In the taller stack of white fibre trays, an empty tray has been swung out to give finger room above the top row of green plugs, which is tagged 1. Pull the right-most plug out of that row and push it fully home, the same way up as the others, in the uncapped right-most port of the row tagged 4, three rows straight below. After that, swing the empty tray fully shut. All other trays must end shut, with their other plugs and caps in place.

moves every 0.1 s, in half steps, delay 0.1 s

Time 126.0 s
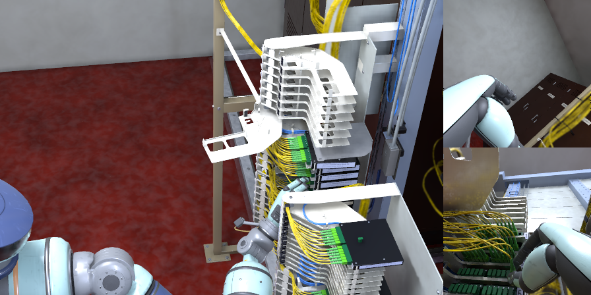C541 R553831597570498572513402485000t516538624i519555625m507545563r490543556e503866483 L338786608594495535535519408096t515512623i521394624m504394625r487393622e270860531

hold
hold
hold
Rt503521492i501480491
R506500496
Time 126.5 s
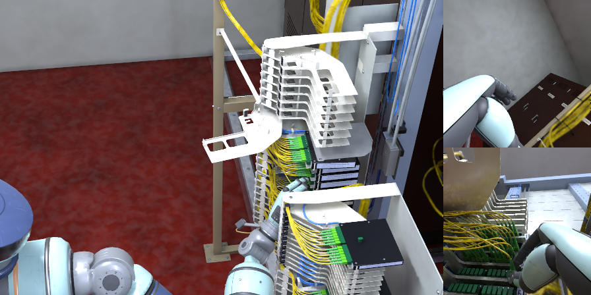C541 R553831597570497572512402484000t516538624i519556625m507545563r490543556e503866484 L338786608594495535535519408096t515512623i521394624m504394625r487393622e270860531

hold
hold
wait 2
R504500496
hold
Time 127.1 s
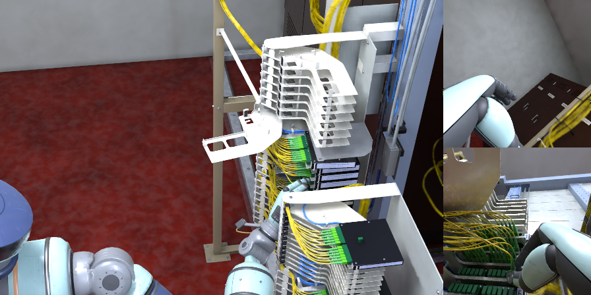C541 R553831597570497572511402484000t517538624i516556625m507545563r490543556e503866484 L337786608594495535535519408096t515512623i521394624m504394625r487393622e270860531

hold
Rt501511496i502490496
Rt500499500i500499500
Ri500501500
hold
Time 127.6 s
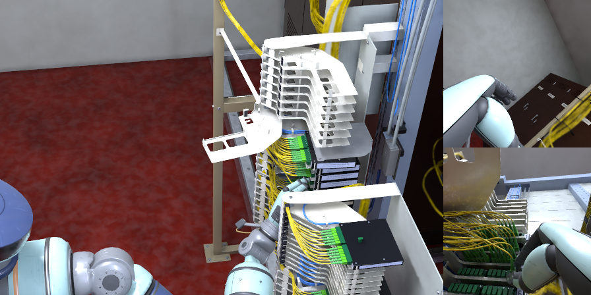C541 R553831597570497572511402484000t517536624i516557625m507545563r490543556e503866484 L338786608594495535535519408096t515512623i521394624m504394625r487393622e270860531

R502500496t499500500i500501500
Rt500499500
Ri499502500
hold
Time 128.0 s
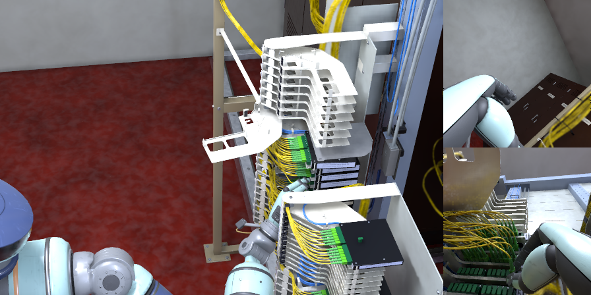C541 R554831597570497572511402484001t517535625i516557625m507545563r490543556e503866484 L338786608594495535535519408096t515512623i521394624m504394625r487393622e270860531

hold
Ri499503500
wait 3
Ri499503501
R502496498
hold
Ri499504501
hold
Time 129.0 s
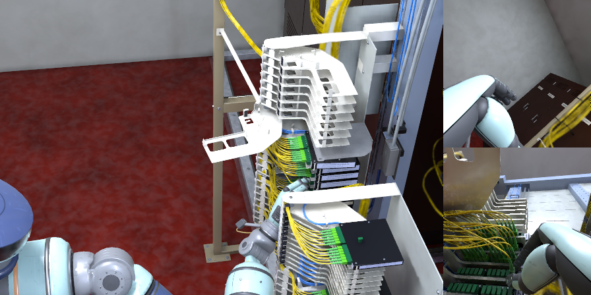C541 R554831597570497571511402484002t517534625i516557624m507545563r490543556e503866484 L338786608594495535535519408096t515512623i521394624m504394625r487393622e270860531

hold
R498496498i499505502
R494496498502502500500
R490496497502504500500i499505502
R486498497500508500500e502506524
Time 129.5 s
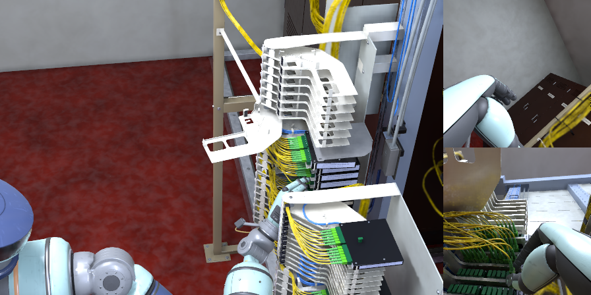C541 R552830597571496570511402483003t517534625i516559625m507545563r490543556e502867484 L338786608594495535535519408096t515512623i521394624m504394625r487393622e270860531

R484498499500514500500
R484498499500518500500i499502500
R490500499500518500500i500498499
R494500500500514500500t499499500m500500501r500499501
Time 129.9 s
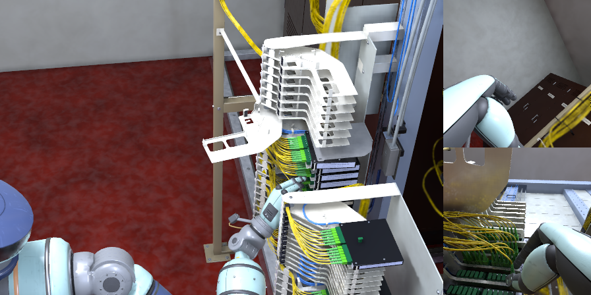C541 R550830597579496561509402482004t517534625i515561626m507545563r490543556e500870488 L338786608594495535535519408096t515512623i521394624m504394625r487393622e270860531

R498498498500508500500m500499505r500498504
Rm500499504r500497507
R500500498t499499500m500499507r500498507
R500500498r500499505
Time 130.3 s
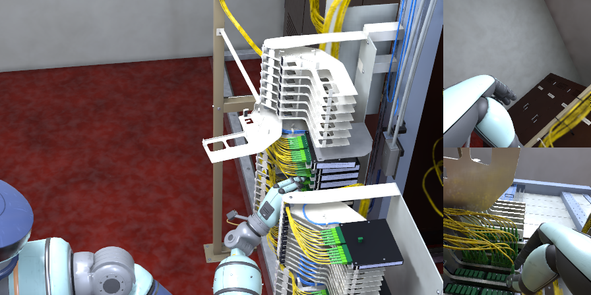C541 R550830597581496558508402482003t516533625i516560625m507544567r490540562e500871490 L338786608594495535535519408096t515512623i521394624m504394625r487393622e270860531

Rt499500500r500500503
R502498498m500501503r500500502
R502500500m500500502
Rm500500502
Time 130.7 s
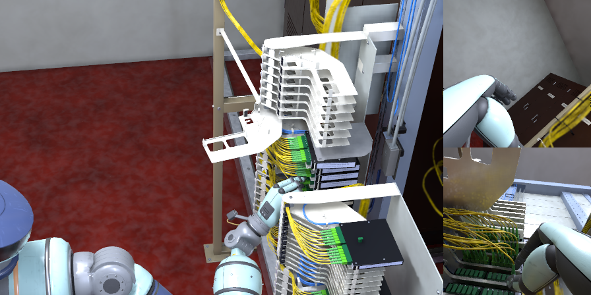C541 R550830597581496558508402482004t515533625i516560625m507544572r490540566e500871490 L338786608594495535535519408096t515512623i521394624m504394625r487393622e270860531

Rm499500502
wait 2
Rt500504500i500498501
Rt500506500i501496501
Ri501495500
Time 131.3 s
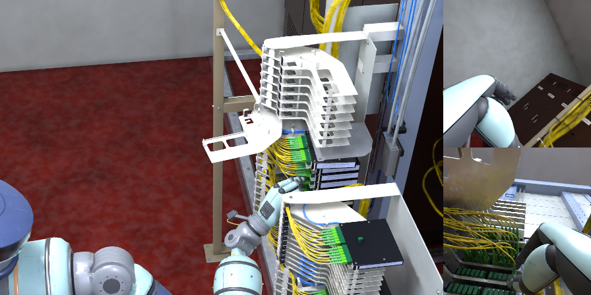C541 R550831597581496558508402482002t515535625i516559626m506544574r490540566e500871490 L338786608594495535535519408096t515512623i521394624m504394625r487393622e270861531

Rt500505500i501493500
Rt500503499i500495499
Rt500508497i501490497m501500499r500500499
Rt501514494i502486494m501500497r500500497
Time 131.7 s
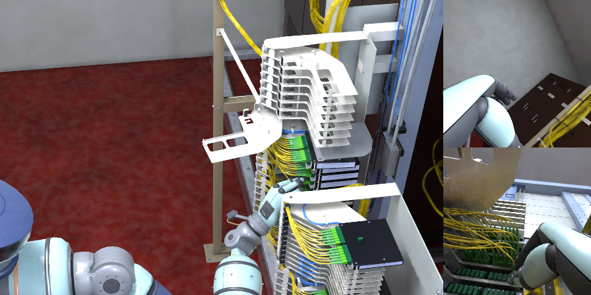C541 R550830597581496558508402482000t515538625i516556626m506544574r490540566e500871490 L338786608594495535535519408096t515512623i521394624m504394625r487393622e270860531

Rt502516494i503485494
Rt502517494i503485494m500500497r500500497
Rm500500497r500500497
Rm500500497
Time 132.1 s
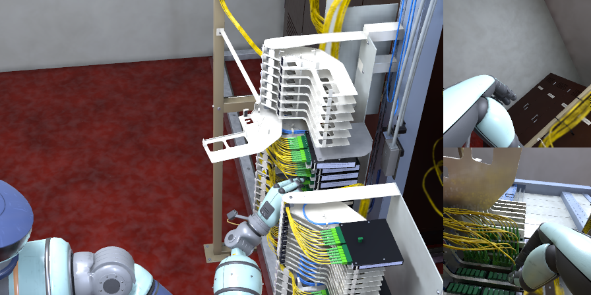C541 R550831597581496558508402482000t515539624i517555626m507544571r490540562e500871490 L338786608594495535535519408096t515512623i521394624m504394625r487393622e270861531

Ri502484493m500500497r500500497
hold
R502498496t503518493i502481492m500500497r500501497
R504498496t503519492m500500497
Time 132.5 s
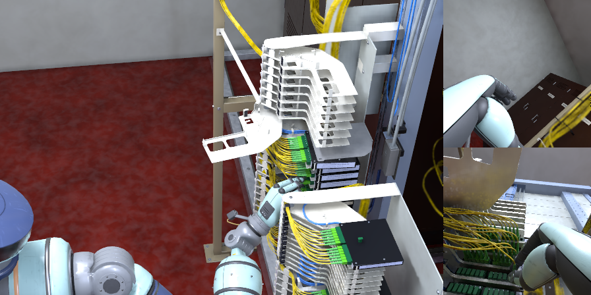C541 R550831597581496558509402482000t515540624i519554626m507544567r490540559e500871490 L338786608594495535535519408096t515512623i521394624m504394625r487393622e270860531

R504500496t503520492i502481492m500500497r500501498
R508502497t503522491i504478491m500501497r500501498
R510502495t504523490i505478489
R510502495r500501499
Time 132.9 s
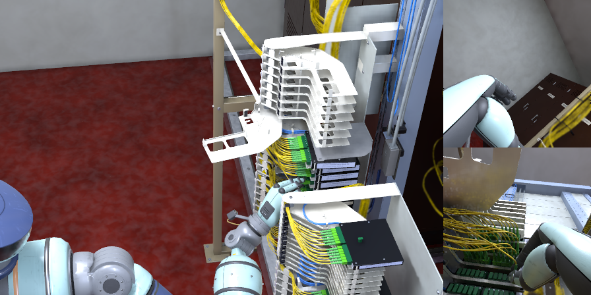C541 R550830597581496558508402482000t515540624i516554626m507545563r490542556e500871490 L337786608594495535535519408096t515512623i521394624m504394625r487393622e270860531

Rr500501500
hold
R510502495
hold
hold
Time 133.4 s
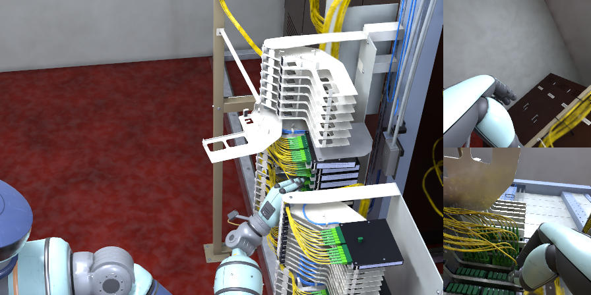C541 R550831597581496559508402482000t515540624i516554625m507545563r490543556e500871490 L337786608594495535535519408096t515512623i521394624m504394625r487393622e270861531

R510504495
R512506495
R514506495
R514506495
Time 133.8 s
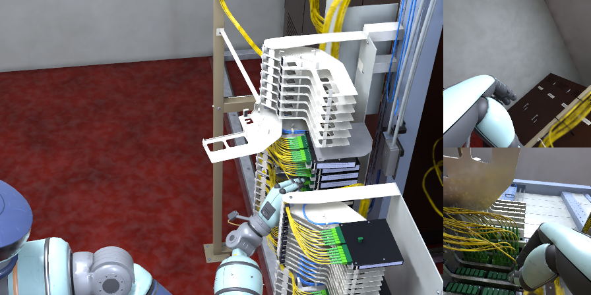C541 R550831597581496559508402482000t516540624i516554625m507545563r490543556e500871490 L337786608594495535535519408096t515512623i521394624m504394625r487393622e270860531

hold
Ri504479490
hold
hold
R514506495
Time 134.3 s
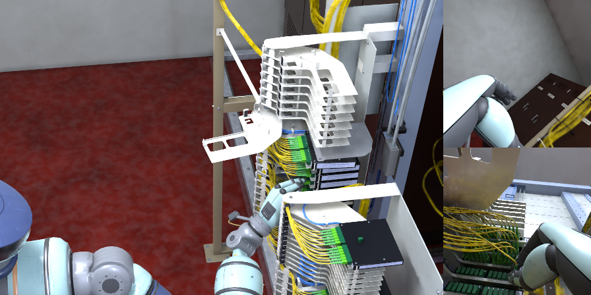C541 R550831597581496559508402482000t516540624i517554625m507545563r490543556e500871490 L337786608594495535535519408096t515512623i521394624m504394625r487393622e270861531

R516508495
R516508495
R518508495
hold
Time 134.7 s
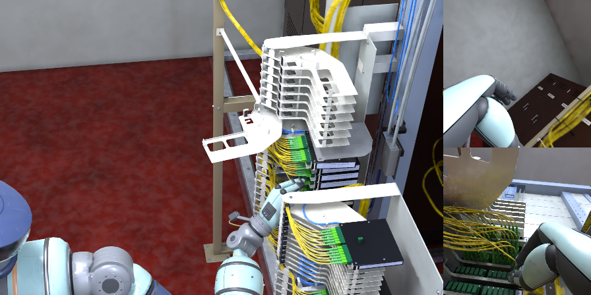C541 R551831597581496559508402482000t516540624i517554625m507545563r490543556e500871490 L337786608594495535535519408096t515512623i521394624m504394625r487393622e270860531

hold
hold
hold
R516508495
R518508495
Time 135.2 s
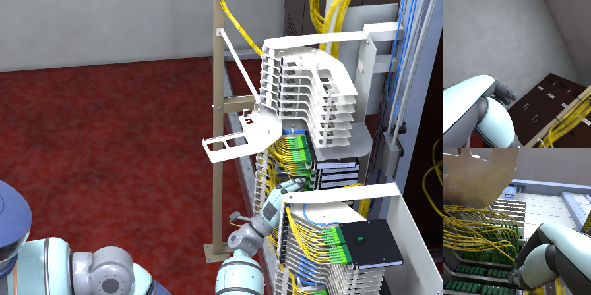C541 R551831597581495559508402482000t516540624i517554625m507545563r490543556e500871490 L337786608594495535535519408096t515512623i521394624m504394625r487393622e270861531

R518508495
R519508493
R519508493
hold
hold
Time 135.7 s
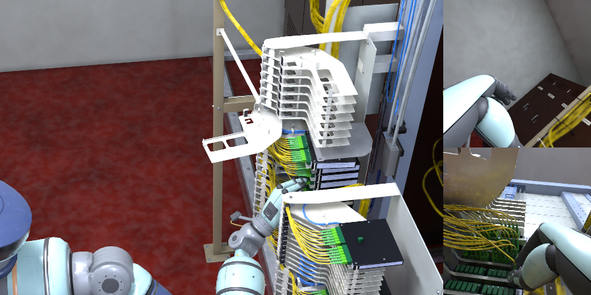C541 R552831597581495559508402482000t516540624i517554625m507545563r490543556e500871490 L337786608594495535535519408096t515512623i521394624m504394625r487393622e270861531

R520510495
R522510496
Rt501522491i503477490
hold
hold
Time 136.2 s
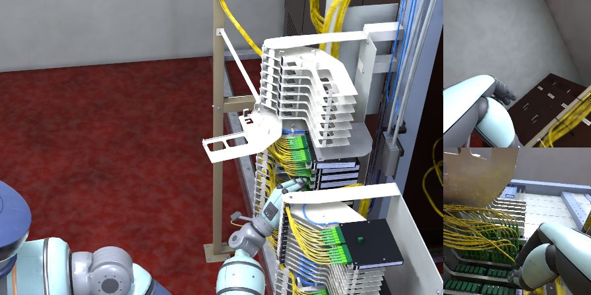C541 R552831597581495559507402482000t516540624i518554625m507545563r490543556e500871490 L337786608594495535535519408096t515512623i521394624m504394625r487393622e270861531

R518508495
R512506495
R508502497
R504500496
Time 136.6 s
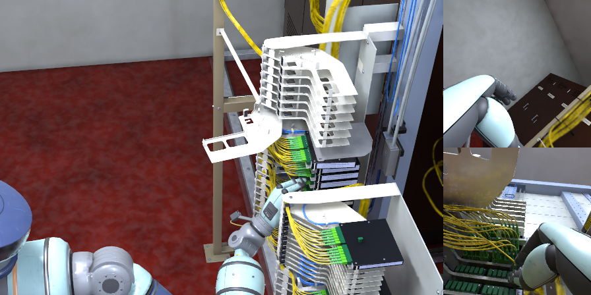C541 R552831597581496559508402482000t516539624i518553626m507545563r490543556e500871490 L337786608594495535535519408096t515512623i521394624m504394625r487393622e270861531

R500498496
R500498496
R500498496t503523490
hold
hold
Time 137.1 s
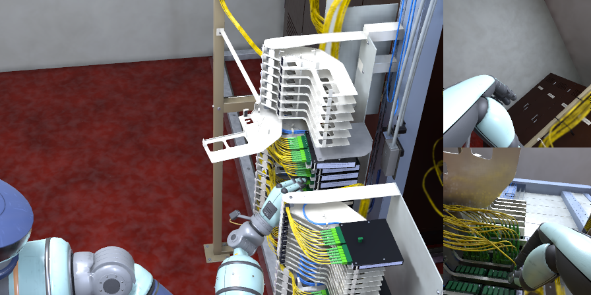C541 R551831598581496558508402482000t515539624i517553626m507545563r490543556e500871491 L338786608594495535535519408096t515512623i521394624m504394625r487393622e270860531

Rt502512496i501489496
R502500496t499500500i500499500
Rt500499500i500501500
R500500496
R499500492t500500499i500501499e505496512
R495500486t500499500
R489498479t500495499i500504499m500500501
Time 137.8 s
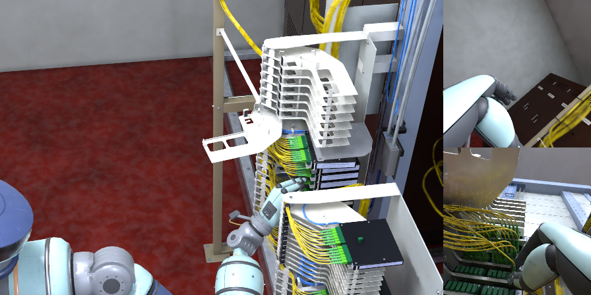C541 R551831597581496558508402482000t515537624i517556626m507545563r490543556e500871489 L338786608594495535535519408096t515512623i521394624m504394625r487393622e270860531

R486496477t500496500i499505500m500500502r500498505
R483492479m500499507r500499505
R485490481m500499504r500499505
R487490485i499501500m500499507r500499505
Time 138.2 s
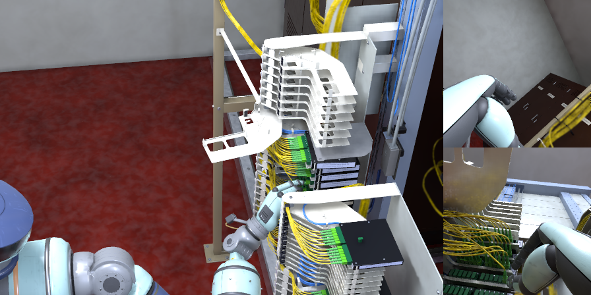C541 R548830593581497558509402482004t515533624i516560625m507544567r490542560e498872485 L338786608594495535535519408096t515512623i521394624m504394625r487393622e270860531

R491492489t500501500i499500500m500500505r500499505
R496494494m499500505r500499504
hold
Rm500500502
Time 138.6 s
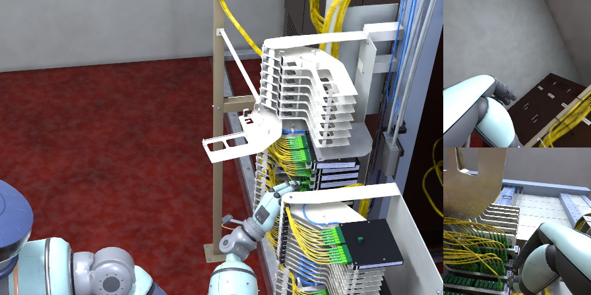C541 R546828591581496558509402482004t515533624i516560625m506544573r490540566e498872484 L338786608594495535535519408096t515512623i521394624m504394625r487393622e270860531

Rm500500501
R500498498t500502500i500499500
R500488496t500505500i500496500
R498476496
R498460496498500500500t500505500i500495500e517488521
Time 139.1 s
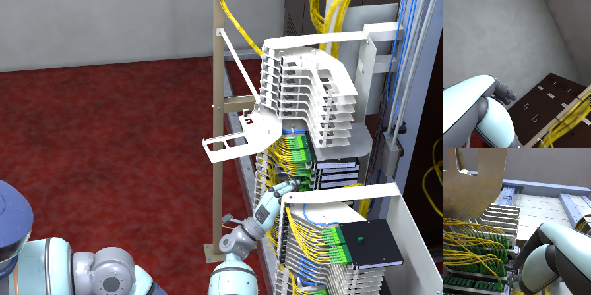C541 R546827591581496558508402482000t515536624i516558625m506544574r490540566e498872485 L338786608594495535535519408096t515512623i521394624m504394625r487393622e270860531

R500450496t500504500i500495500e522482524
R502446498t500504500i500495500
R504448498t500501499i500498499
R508462503500502500500t501507498i501493498m500500498r500500498
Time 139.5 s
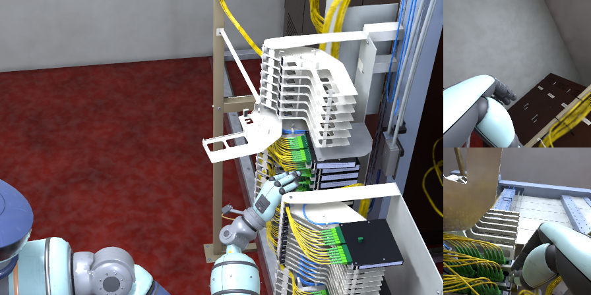C541 R546816591581497558508402483000t515540625i516554626m506544574r490540566e502869487 L338786608594495535535519408096t515512623i521394624m504394625r487393622e270860531

R514476507i501493498m500500497r500500497
R516490505t501505499i501495499m500500497
R514498503m500500497r500500497
R512500503500498500500m500500497
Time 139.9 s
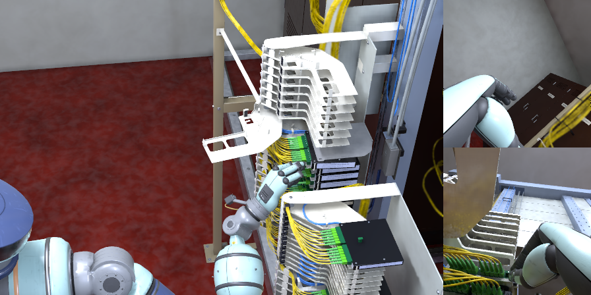C541 R549812593582497557508402483000t515541624i517552626m506544571r490540563e503867489 L338786608594495535535519408096t515512623i521394624m504394625r487393622e270860531

R514498503r500501498e513488519
R514498503e513488519
R514500501e510492523
R512500501e508494523
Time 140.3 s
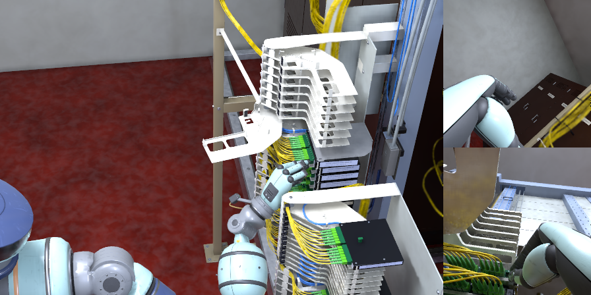C541 R551812594581497558508402483000t515541624i517552626m506544569r490541561e504866490 L338786608594495535535519408096t515512623i521394624m504394625r487393622e270860531

R510500503e508494523
R508498501e508494523
R508500501t500504498e509494521
Rt500506498i501495498m500500499r500500499
